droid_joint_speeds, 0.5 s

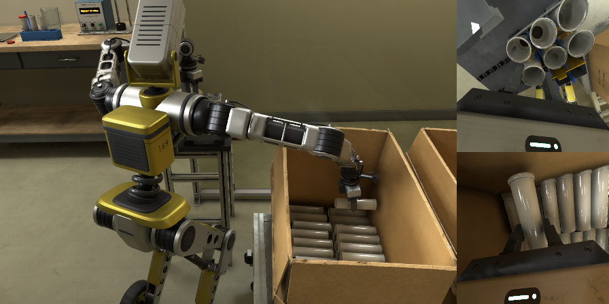R joints 56 77 -97 73 84 -39 69, 381 -574 575, 19 -13 -97, -90 -41 -12, 41. L joints 110 37 -99 104 106 -88 45, 423 130 885, 0 -2 -100, -35 -94 2, 41. Torso joints 257. Base. Camera -796 -694 1483, 75 41 -51, 46 -89 -4

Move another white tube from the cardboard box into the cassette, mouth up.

[0.17, 0.94, 0.21, 0.79, 0.46, -0.01, -1.49, 0.75, -0.07, 0.00, -0.03, 0.02, -0.07, 0.06, 0.01, 0.49, 0.000, 0.000, 0.000, 0.000]
